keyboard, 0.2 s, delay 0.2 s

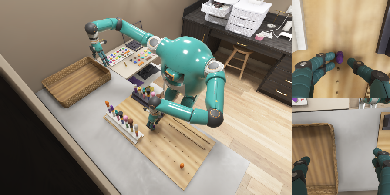R -348 690 942, 0 100 0, 74 0 -67, 126, tips 0 -75 146, 12 74 147, -12 74 147. L 32 905 527, 0 100 0, 67 0 74, 25, tips 0 21 146, 12 -21 147, -12 -21 147. Base. Camera 955, -2 76 64, 100 2 0

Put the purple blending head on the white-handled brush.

L> f3 x12 thumb 0 -1 0 index 0 1 0 middle 0 1 0
